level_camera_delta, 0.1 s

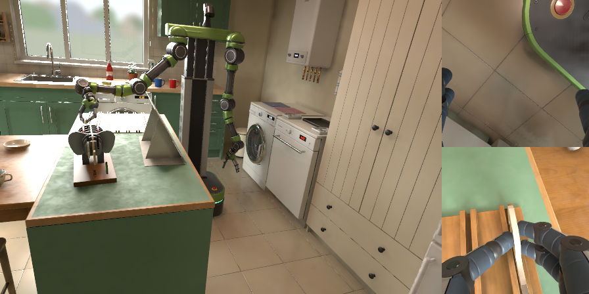R -744 486 1582, 4 70 -71, -97 -14 -19, 0, tips 0 -8 144, 12 9 146, -12 9 146. L 178 988 2185, 8 100 -6, -81 10 58, 126, tips 0 75 145, 12 -74 147, -12 -74 147. Base. Camera 1427, 3 34 94, 100 -9 0

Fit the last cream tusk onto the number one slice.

R500477500490500508499t500516492i500487494m500487494 B500500500
